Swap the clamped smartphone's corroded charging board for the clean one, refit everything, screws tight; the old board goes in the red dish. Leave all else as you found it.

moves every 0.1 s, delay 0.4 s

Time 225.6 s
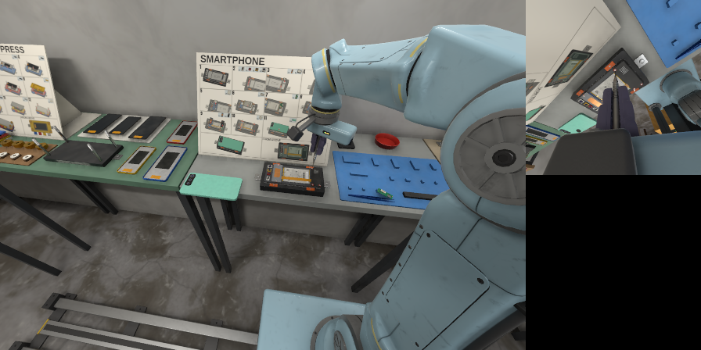C545 R536584355500600500572500431007e549520275 E508546

R502500499501548500500
R501500499501549500500
R501500499500549500500
R501500500500548500500
R501501500500530500500
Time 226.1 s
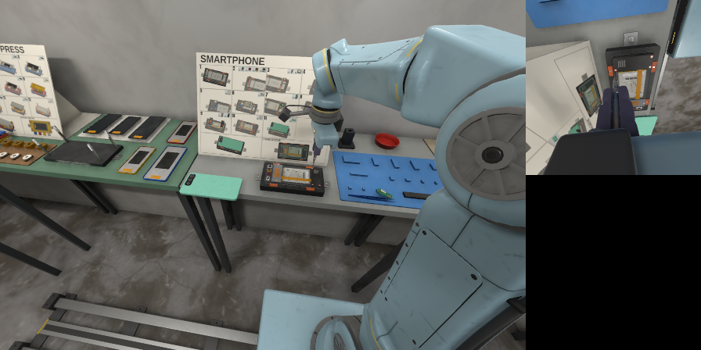C545 R537584355500600500487500401007e549520276 E508546

R501503500500506500500
R500505500500490500500
R499504500500483500500
R499505500500472500500
R498505500499459500500
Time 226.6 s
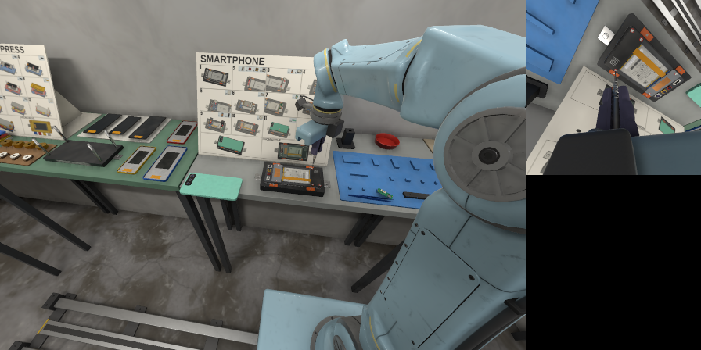C545 R537585355500600499426500433007e548520276 E508546

R498505500499451500500
R498505500499448500500
R498505500499448500500
R498505499499449499500
R498505499499450499500
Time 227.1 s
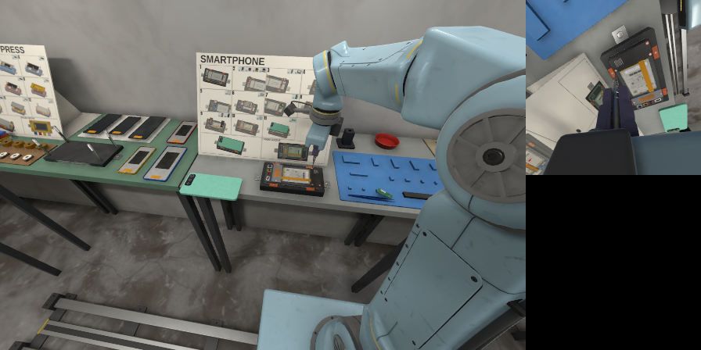C545 R537585355501600501478501403007e549520276 E508546

R498505499499450500500
R498505499498450500500
R499505499499451500500
R499505498499450500500
R499505498499451500500
